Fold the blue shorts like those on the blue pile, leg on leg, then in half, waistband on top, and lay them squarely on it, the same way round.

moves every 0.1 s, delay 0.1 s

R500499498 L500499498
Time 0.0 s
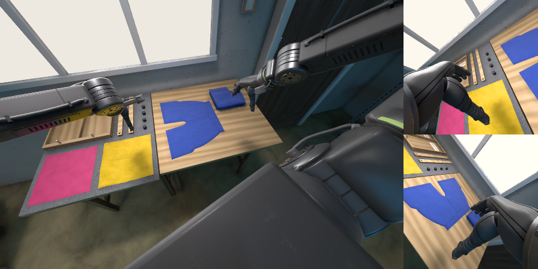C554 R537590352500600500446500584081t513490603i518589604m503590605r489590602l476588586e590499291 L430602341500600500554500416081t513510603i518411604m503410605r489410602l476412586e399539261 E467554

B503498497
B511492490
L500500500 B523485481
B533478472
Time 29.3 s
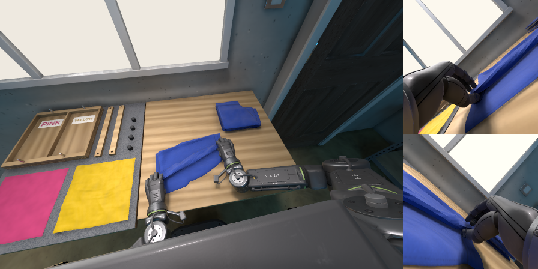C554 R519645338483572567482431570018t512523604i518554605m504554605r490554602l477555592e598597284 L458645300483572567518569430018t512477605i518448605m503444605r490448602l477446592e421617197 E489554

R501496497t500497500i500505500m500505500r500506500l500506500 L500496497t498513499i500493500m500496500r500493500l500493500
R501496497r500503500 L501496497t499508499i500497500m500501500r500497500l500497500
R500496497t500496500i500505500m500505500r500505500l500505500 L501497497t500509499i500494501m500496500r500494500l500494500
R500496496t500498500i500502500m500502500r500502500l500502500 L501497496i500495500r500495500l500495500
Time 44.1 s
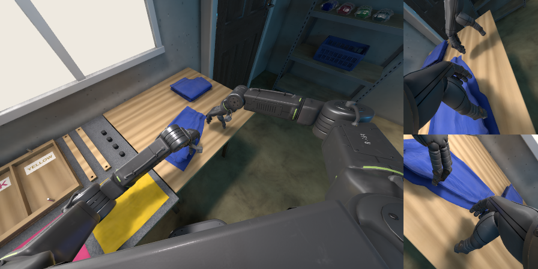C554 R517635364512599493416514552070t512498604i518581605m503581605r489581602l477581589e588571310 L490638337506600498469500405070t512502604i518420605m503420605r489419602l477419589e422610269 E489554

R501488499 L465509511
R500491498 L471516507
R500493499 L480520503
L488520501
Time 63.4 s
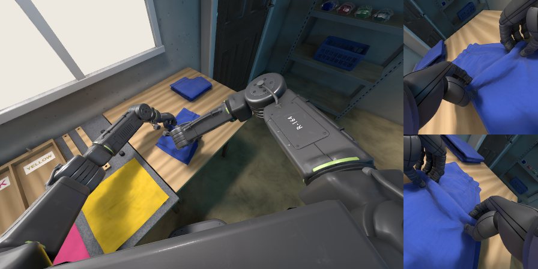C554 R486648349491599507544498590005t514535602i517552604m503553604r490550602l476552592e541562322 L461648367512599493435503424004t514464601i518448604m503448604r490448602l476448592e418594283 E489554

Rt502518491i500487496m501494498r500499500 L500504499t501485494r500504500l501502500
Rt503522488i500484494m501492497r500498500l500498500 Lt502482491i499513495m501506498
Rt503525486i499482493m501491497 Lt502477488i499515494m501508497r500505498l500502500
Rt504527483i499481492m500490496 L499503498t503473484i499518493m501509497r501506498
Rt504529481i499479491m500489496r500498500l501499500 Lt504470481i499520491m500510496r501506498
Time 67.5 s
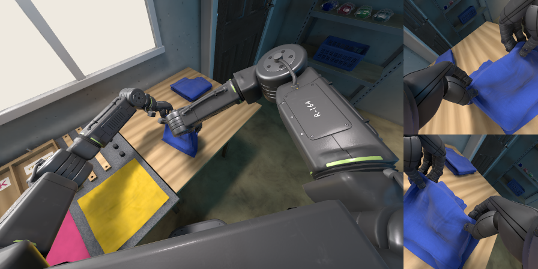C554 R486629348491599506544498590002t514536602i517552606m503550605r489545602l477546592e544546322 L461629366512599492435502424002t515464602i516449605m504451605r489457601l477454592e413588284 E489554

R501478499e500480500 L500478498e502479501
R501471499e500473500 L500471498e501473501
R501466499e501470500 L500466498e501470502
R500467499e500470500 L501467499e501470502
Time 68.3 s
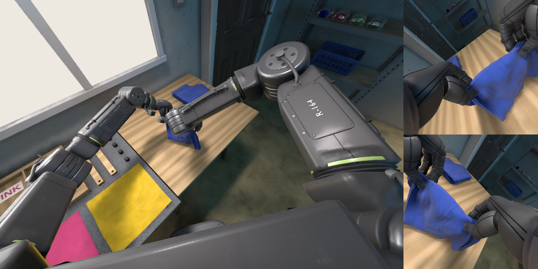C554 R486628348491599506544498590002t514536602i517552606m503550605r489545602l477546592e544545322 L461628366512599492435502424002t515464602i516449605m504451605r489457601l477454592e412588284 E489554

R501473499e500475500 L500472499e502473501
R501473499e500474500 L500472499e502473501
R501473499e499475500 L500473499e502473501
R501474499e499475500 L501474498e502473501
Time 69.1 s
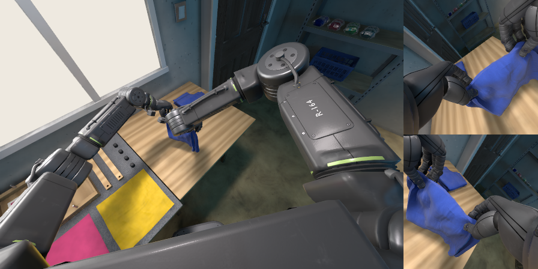C554 R486629348491599506544498590002t514536602i517552606m503550605r489545602l477546592e544546322 L461629366512599493435502424002t515464602i516449605m504451605r489457601l477454592e413587283 E489554

L500497499
L500498499
hold
hold
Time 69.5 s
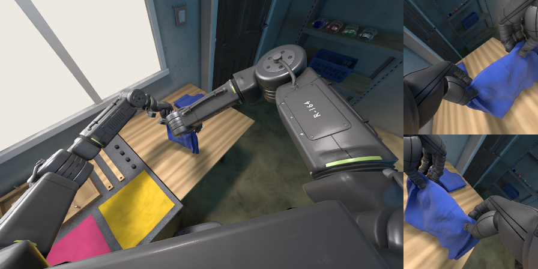C554 R486630349491599506544498590002t514536602i517552606m503550605r489545602l477546592e544547322 L461630366512599492435502424002t515464602i516449605m504451605r489457601l477454592e413588283 E489554

R501498498
hold
hold
hold
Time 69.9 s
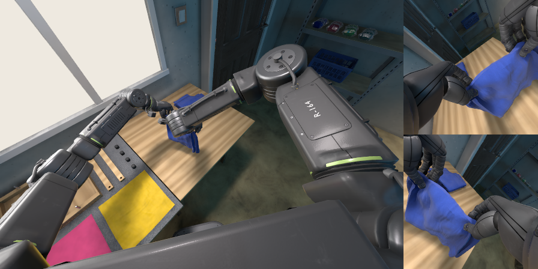C554 R486630348491599506544498590002t514536602i517552606m503550605r489545602l477546592e544546322 L461630366512599493435502424002t515464602i516449605m504451605r489457601l477454592e413588283 E489554

hold
hold
hold
hold
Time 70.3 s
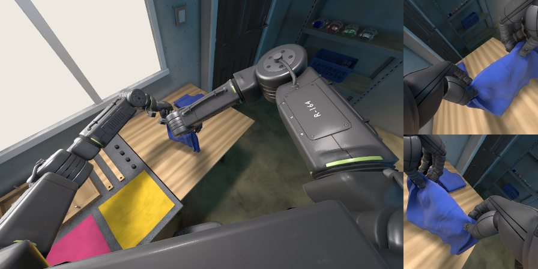C554 R486630348491599506544498590002t514536602i517552606m503550605r489545602l477546592e544546322 L461630366512599493435502424002t515464602i516449605m504451605r489457601l477454592e413588283 E489554

hold
hold
hold
hold
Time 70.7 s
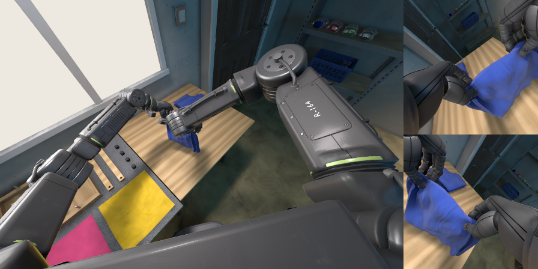C554 R486630348491599506544498590002t514536602i517552606m503550605r489545602l477546592e544546322 L461630366512599493435502424002t515464602i516449605m504451605r489457601l477454592e413588283 E489554

hold
hold
hold
hold
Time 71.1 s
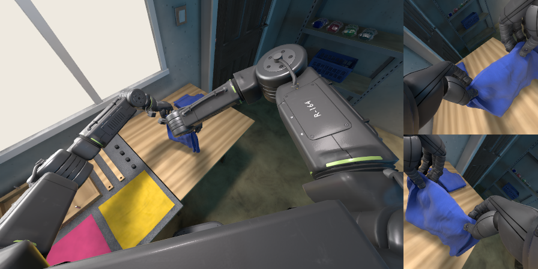C554 R486630348491599506544498590002t514536602i517552606m503550605r489545602l477546592e544546322 L461630366512599493435502424002t515464602i516449605m504451605r489457601l477454592e413588283 E489554

hold
hold
hold
hold
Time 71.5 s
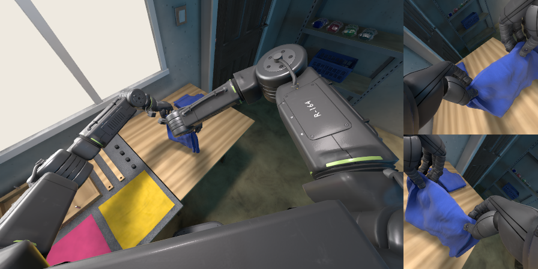C554 R486630348491599506544498590002t514536602i517552606m503550605r489545602l477546592e544546322 L461630366512599493435502424002t515464602i516449605m504451605r489457601l477454592e413588283 E489554

hold
hold
hold
hold
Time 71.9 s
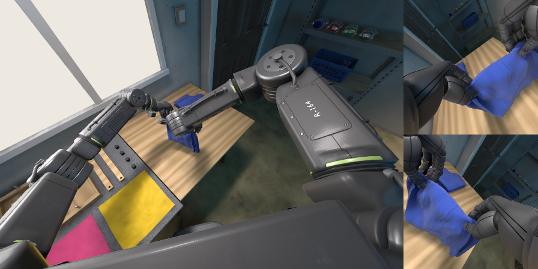C554 R486630348491599506544498590002t514536602i517552606m503550605r489545602l477546592e544546322 L461630366512599493435502424002t515464602i516449605m504451605r489457600l477454592e413588283 E489554

hold
hold
hold
hold
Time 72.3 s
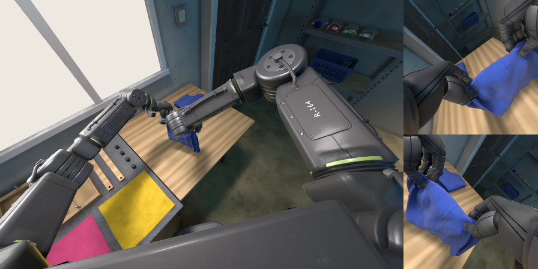C554 R486630348491599506544498590002t514536602i517552606m503550605r489545602l477546592e544546322 L461630366512599493435502424002t515464602i516449605m504451605r489457601l477454592e413588283 E489554

hold
hold
hold
hold
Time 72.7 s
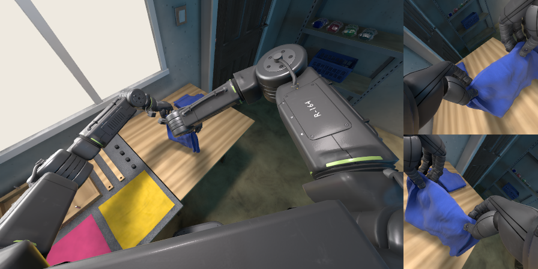C554 R486630348491599506544498590002t514536602i517552606m503550605r489545602l477546592e544546322 L461630366512599493435502424002t515464602i516449605m504451605r489457600l477454592e413588283 E489554

hold
hold
hold
hold
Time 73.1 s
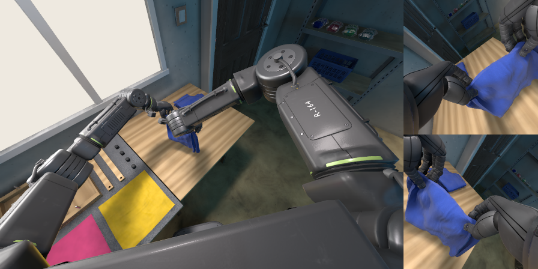C554 R486630348491599506544498590002t514536602i517552606m503550605r489545602l477546592e544546322 L461630366512599493435502424002t515464602i516449605m504451605r489457600l477454592e413588283 E489554

hold
hold
hold
hold
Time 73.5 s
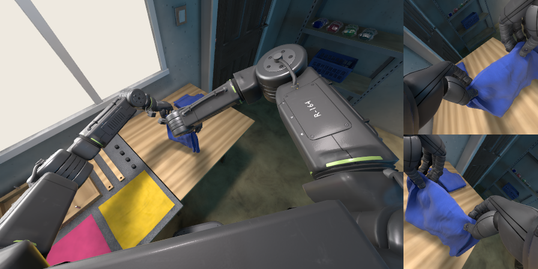C554 R486630348491599506544498590002t514536602i517552606m503550605r489545602l477546592e544546322 L461630366512599493435502424002t515464602i516449605m504451605r489457601l477454592e413588283 E489554

hold
hold
R501499501501498500500 L500499499501498500500
R501499504501496499500 L499499500501496499500
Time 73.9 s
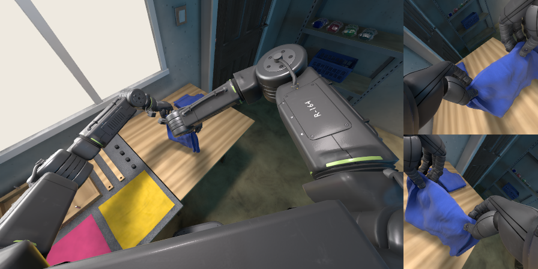C554 R486630348491599506544498590002t514536602i517552606m503550605r489545602l477546592e544546322 L461630366512599493435502424002t515464602i516449605m504451605r489457600l477454592e413588283 E489554

R501499506502494499500 L497498500502494499500
R501499508503493498500 L497498501503492499500
R502499509503492498500 L497498501504492498500
R502498510504491498500 L497498501504491498500t504468479
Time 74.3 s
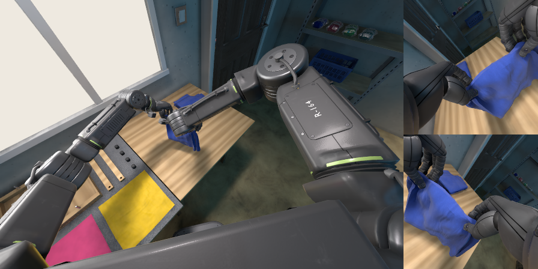C554 R486630351492599508538496592002t514536602i517552606m503550605r489545602l477546592e545546322 L460629367513599496440505420002t514464602i516449605m504451605r489457601l477454592e411590281 E489554

R502498511504490498500 L496498501504490498500
R501498511504490498500 L496499501504489498500
R501499512504489498500 L496499501504489498500
R501499513505489498500t504532478 L496498501505489498500
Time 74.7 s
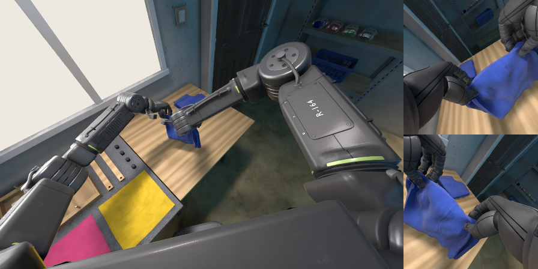C554 R487629354493599511529492595002t514536602i517552606m503550605r489545602l477546592e546545322 L459629368516599501448509415002t514464602i516449605m504451605r489457601l477454592e410591280 E489554

R501499513505488499500 L496499501505488498500
R501498514505488499500 L497498502505488498500
R501499514505488499500 L497499501505488499500
R501499514505488499500e510509501 L497498501506488499500
